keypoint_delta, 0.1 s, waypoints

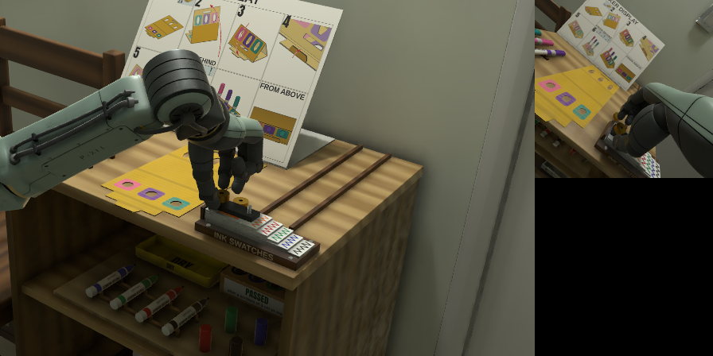R -25 476 949, 8 98 16, 43 -18 89, 32, tips 19 30 148, 31 82 150, 8 81 149, -13 48 79. Camera 537, 4 43 90, 100 -9 0

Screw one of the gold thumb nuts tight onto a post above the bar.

R504500498501500496481498512t500500500i500502500m500501500r500500500
